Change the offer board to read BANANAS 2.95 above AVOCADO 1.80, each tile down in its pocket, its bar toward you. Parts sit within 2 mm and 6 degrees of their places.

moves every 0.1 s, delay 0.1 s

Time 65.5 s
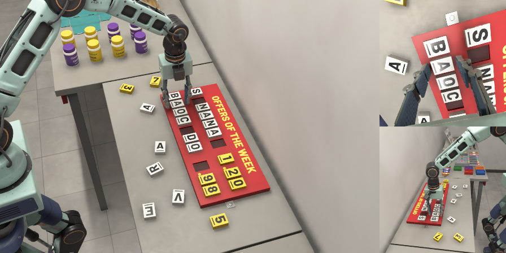C547 R484745506500600500596500527053e422625469

hold
hold
hold
R500499500
R500494500
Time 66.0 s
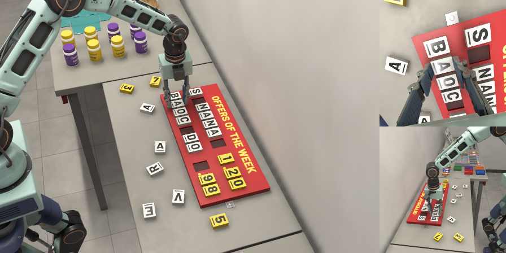C547 R484745506500600500596500528043e422625469

R501488500
R507483502
R516482505
R532489509
R543498512
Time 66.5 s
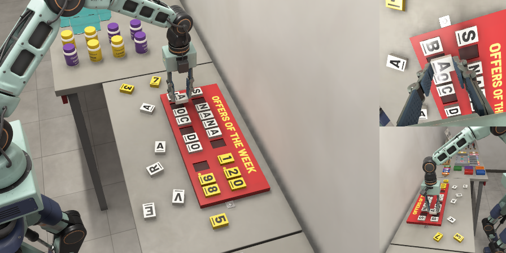C547 R492737508500600500596500528043e425627468

R537507511
R523510507
R510507503
hold
hold
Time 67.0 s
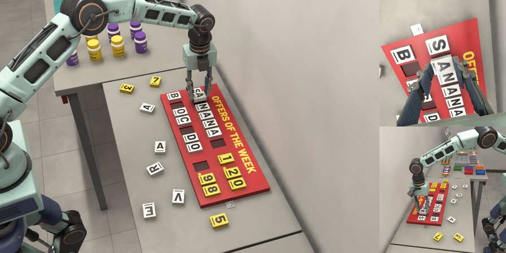C547 R503741511500600500596500527043e433639469

hold
R500504500
R500509500
R500510500
R500507500
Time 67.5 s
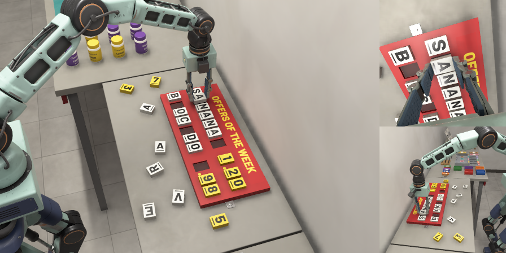C547 R503744511500600500596500527043e433640470

R500505500
R500505500
hold
hold
R500501500500500500513
